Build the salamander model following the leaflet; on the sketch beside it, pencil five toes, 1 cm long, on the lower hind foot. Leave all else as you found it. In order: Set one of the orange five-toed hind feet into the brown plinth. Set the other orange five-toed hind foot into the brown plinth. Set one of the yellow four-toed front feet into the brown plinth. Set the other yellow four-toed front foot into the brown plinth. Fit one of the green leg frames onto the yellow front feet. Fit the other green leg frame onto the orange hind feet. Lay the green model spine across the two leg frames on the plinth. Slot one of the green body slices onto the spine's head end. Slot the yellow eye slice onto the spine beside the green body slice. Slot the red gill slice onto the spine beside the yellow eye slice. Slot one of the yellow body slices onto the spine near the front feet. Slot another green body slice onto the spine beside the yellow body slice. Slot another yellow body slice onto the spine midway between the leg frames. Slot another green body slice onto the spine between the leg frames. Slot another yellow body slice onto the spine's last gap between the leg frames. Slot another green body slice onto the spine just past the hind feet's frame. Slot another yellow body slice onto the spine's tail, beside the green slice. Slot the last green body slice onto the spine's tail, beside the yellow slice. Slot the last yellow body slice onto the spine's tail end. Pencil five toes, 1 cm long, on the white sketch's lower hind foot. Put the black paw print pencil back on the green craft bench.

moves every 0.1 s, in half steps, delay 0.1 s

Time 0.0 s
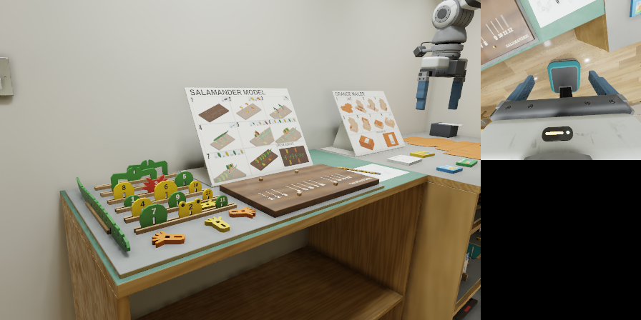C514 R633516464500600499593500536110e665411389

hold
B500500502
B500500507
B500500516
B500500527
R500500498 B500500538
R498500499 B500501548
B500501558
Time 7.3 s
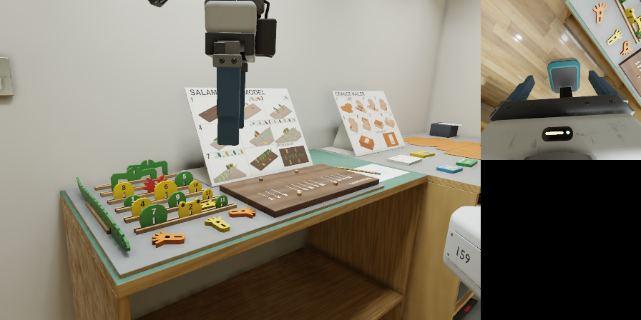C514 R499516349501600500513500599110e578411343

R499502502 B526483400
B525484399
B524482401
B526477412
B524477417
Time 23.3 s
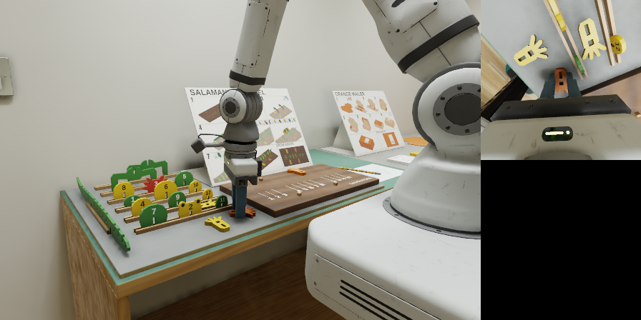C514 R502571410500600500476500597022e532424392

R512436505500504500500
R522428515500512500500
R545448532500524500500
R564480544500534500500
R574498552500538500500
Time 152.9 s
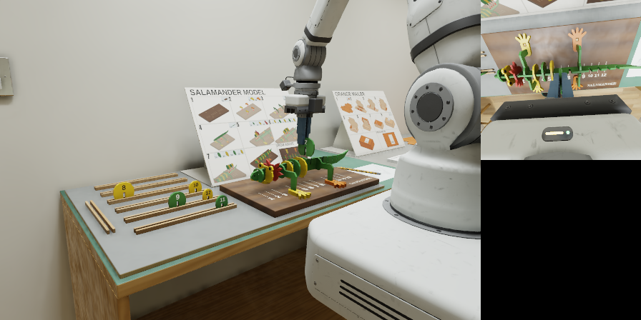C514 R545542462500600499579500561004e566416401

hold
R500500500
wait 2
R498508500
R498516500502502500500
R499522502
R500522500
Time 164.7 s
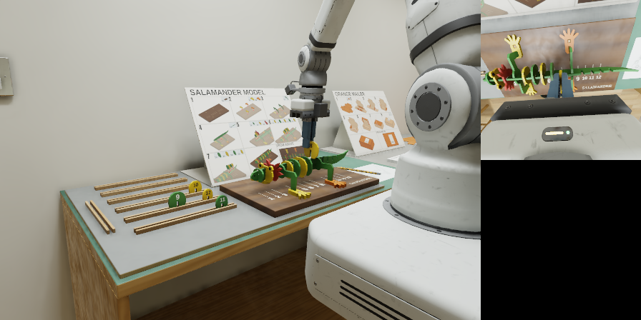C514 R549545466500600499579500561004e567418406

R500520500
R500522500
R500522500
R500522500
R500520500
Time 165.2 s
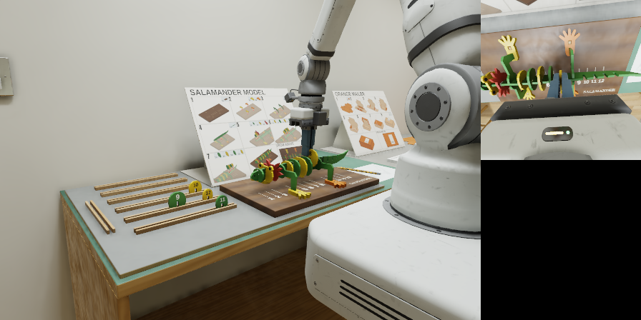C514 R549551466500600500579500561004e566420410

R500518500
R500514500
R500510500
R500506500
hold
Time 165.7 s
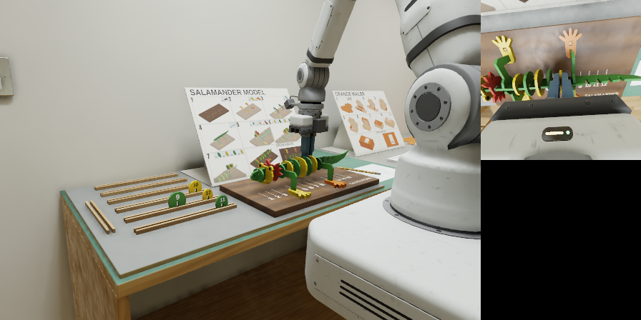C514 R549555466500600500579500561004e565422412

hold
R500500500500502500510
hold
hold
hold
hold
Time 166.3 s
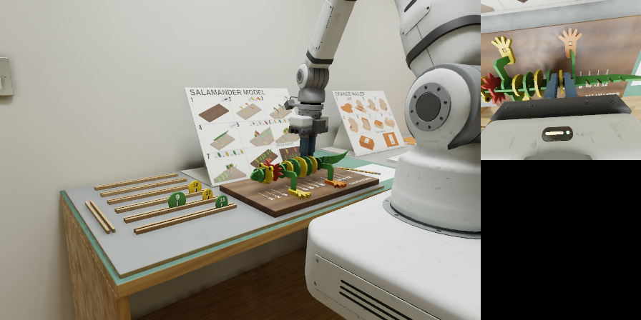C514 R549555466500600500580500560014e565422412

hold
R500478500
R497456497500498500500
R483436488500490500500
R466434477500480500500
R444456466500470500500
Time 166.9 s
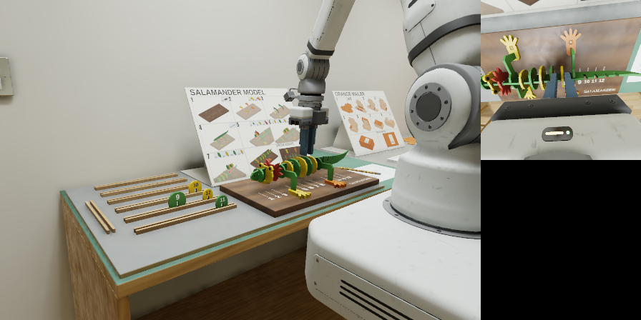C514 R547545465500600500577500564014e566417403

R432484459500464500500
R426500456498462500500
R425504454498460500500
R425502452500460502500
R425502452500460502500
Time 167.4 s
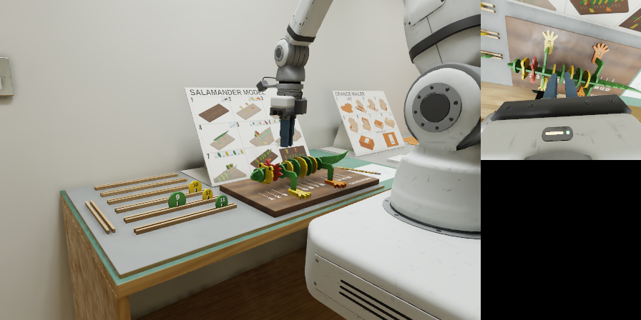C514 R529542453501600499552500586014e559415397

R425502454500460500500
R425502454498460500500
R425502454499460502500
R425502454500460502500
R425502454500460500500
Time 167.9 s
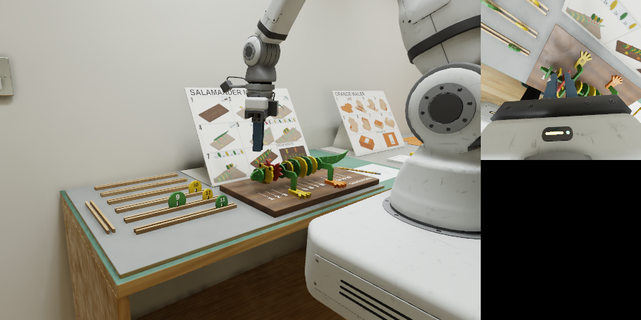C514 R509543441500600500518500598014e551416393

R425500454500460500500
R425500454499460502500
R425502454499460502500
R425502454500460500500
R425502454500460500500
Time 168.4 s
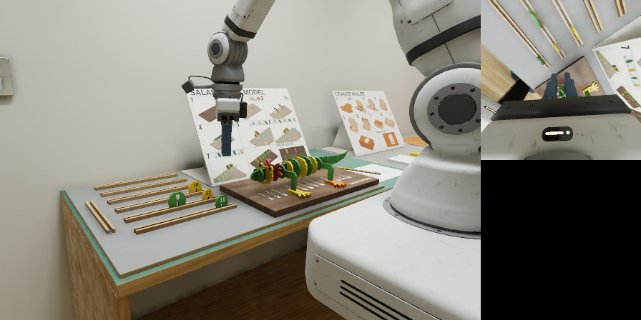C514 R490543429500600500481500598014e542418389

R425502454500460500500
R425502454500460502500
R425510454500462502500
R432522457498464500500
R449546469498472500500
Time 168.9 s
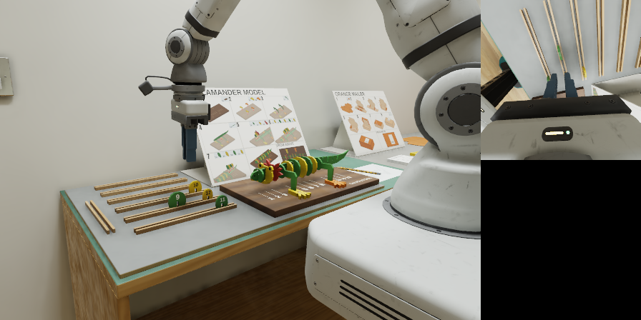C514 R471545417500600500448500585014e530423386

R469562483500484502500
R488556493500494502500
R498538499
R502522500
R502514500
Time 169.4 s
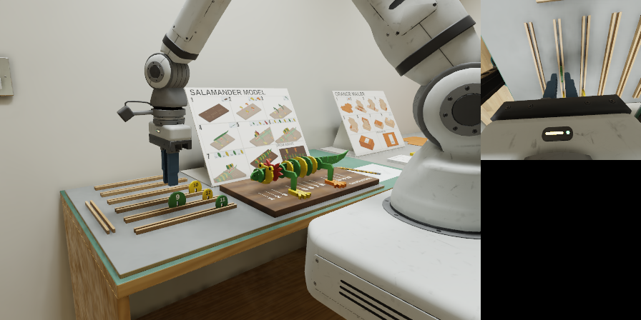C514 R465557413500600500439500579014e522429388

R500506500
R500502500
hold
hold
hold
R500514502500498498500
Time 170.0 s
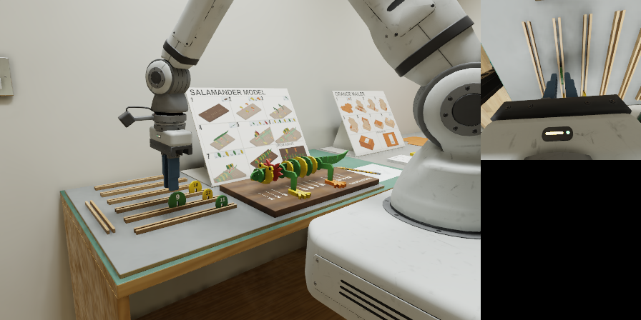C514 R465559413500600500439500580014e522430388

R499528502
R499534502
R500528500
R502518500
R500512500
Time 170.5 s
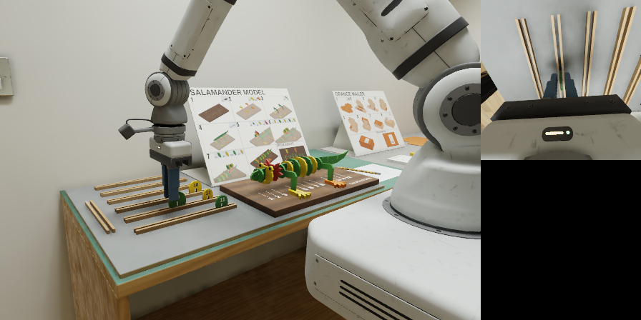C514 R465565413501600500439501579014e518433390

hold
R500502500
R500500498500500500486
hold
hold
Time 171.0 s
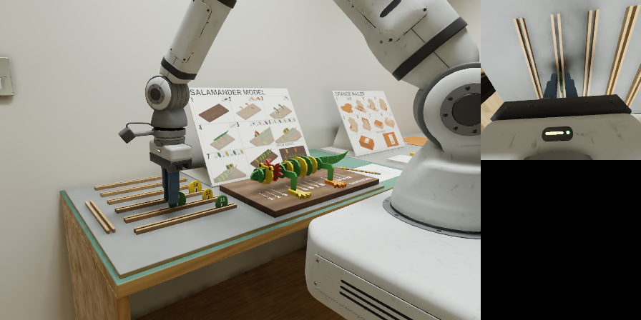C514 R465566413501600500439501579007e517434390

hold
hold
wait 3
R500482500
R500460500
R502430500
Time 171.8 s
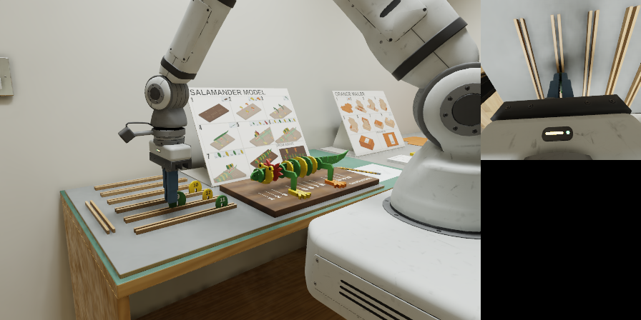C514 R465564413501600499439501579004e519432389

R504410501
R512398507500506500500
R524400515500512500500
R548430529500522500500
R570464543500532500500
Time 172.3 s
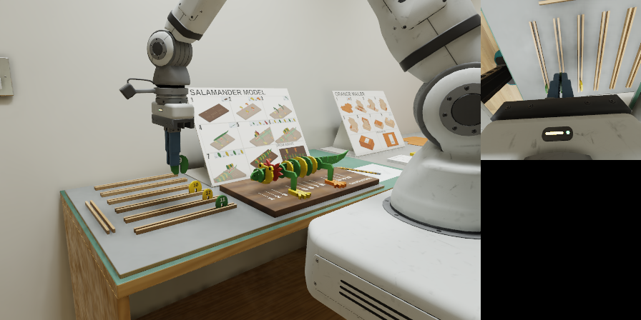C514 R468541416500600500443500582004e534421385

R583488552500538498500
R583496552500540498500
R582500550500540500500
R582500550502540500500
R585500551502540500500
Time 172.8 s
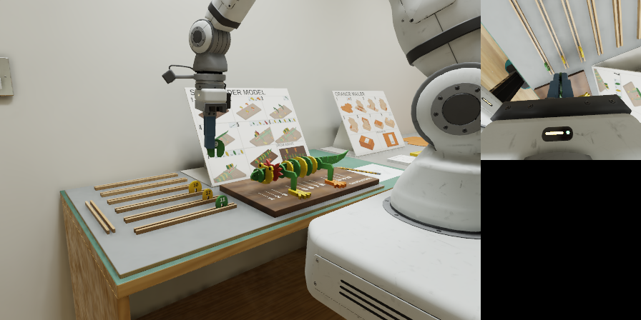C514 R489538429500600499475501597004e546416388

R583500552500538498500
R583500552500538498500
R583500552500538500500
R584500550502540500500
R584500550502540500500
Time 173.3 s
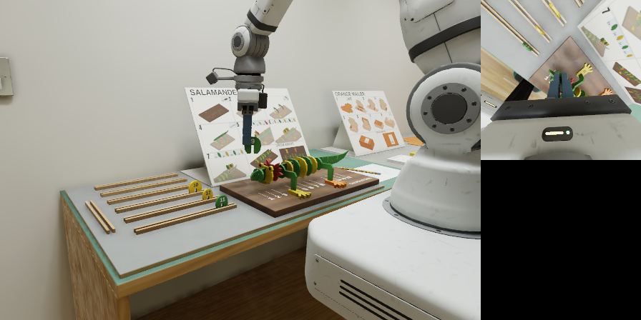C514 R511538443499600499510501599004e556414392

R582500550501540498500
R583500552500538498500
R583500552500538498500
R582500550500540500500
R582500550502540500500
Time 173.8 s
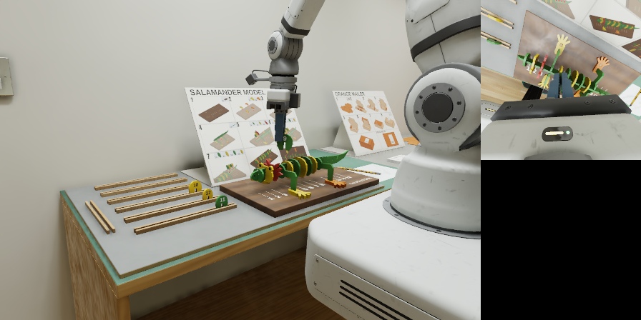C514 R532538456500600499544501590004e563415397

R583500552502538500500
R583500552500538498500
R580500550500538498500
R570508543500534500500
R556516534502526500500
